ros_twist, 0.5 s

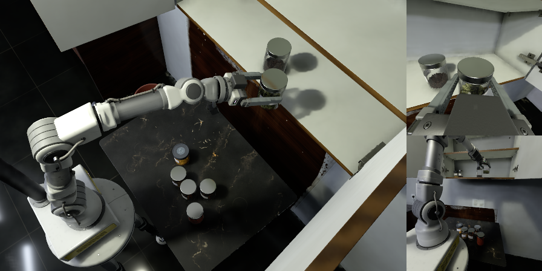R 658 -191 737, 88 -37 -31, -38 -92 0, 71. Camera 199 -512 1494, 26 37 -89, 80 -60 -2

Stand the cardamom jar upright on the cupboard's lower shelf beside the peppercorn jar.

twist: {linear: {x: 0.197, y: -0.088, z: -0.023}, angular: {x: 0.00, y: 0.00, z: 0.02}}
gripper: {position: 0.061}
